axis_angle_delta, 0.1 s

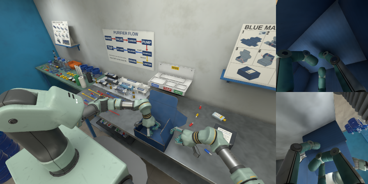R 481 -138 83, 2 71 -70, -55 59 59, 32, tips 0 -14 139, -17 -11 95, -33 18 146. L 487 24 15, -5 -25 -97, 13 96 -25, 11, tips 0 -3 145, 17 -9 108, -16 -9 108. Base. Camera 22 -253 784, 63 50 -59, 57 -82 -8

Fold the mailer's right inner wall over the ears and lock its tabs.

right position: -0.2 3.3 -1.0; rotation: -0.99 -0.16 -0.05 5.2; gripper: 3.6; thumb: 0.0 0.0 0.0; index: 0.0 0.0 0.0; middle: -0.4 0.6 0.1
left position: -0.1 0.0 -0.9; rotation: 0.85 0.53 0.06 0.7; gripper: 2.3; thumb: 0.0 2.2 1.0; index: 0.0 0.0 0.0; middle: 0.0 0.0 0.0
base: 0.0 0.0 0.0
